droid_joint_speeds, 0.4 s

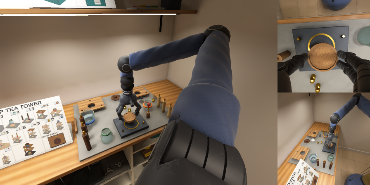R joints 13 105 -24 127 -73 5 75, 450 -615 901, 0 1 -100, 67 74 0, 78, tips 0 -54 177, 15 46 178, -15 47 178. Torso joints 645. Base. Head -62 32. Camera 95 -88 1482, 40 -75 -53, -88 -47 0

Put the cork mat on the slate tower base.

[0.03, 0.02, -0.19, 0.08, 0.13, -0.11, 0.04, 0.58, 0.000, 0.000, 0.000, 0.000, 0.000, 0.000, 0.000, 0.000, 0.000, 0.001, 0.000, 0.000, 0.000, 0.00, 0.00]
